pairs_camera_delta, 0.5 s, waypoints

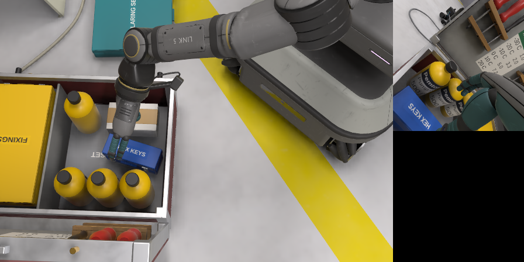R -150 14 892, -20 39 90, -30 85 -44, 70, tips 12 -2 105, 18 81 105, 4 80 106. Camera 1047, 0 -36 -93

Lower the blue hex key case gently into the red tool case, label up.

position x=+32 y=-54 z=-93 rotation rx=+0.6 ry=-0.2 rz=+0.0 grip=+10 thumb thumb_x=+0 thumb_y=-9 thumb_z=-1 index index_x=+0 index_y=+8 index_z=-1 middle middle_x=+0 middle_y=+9 middle_z=+0
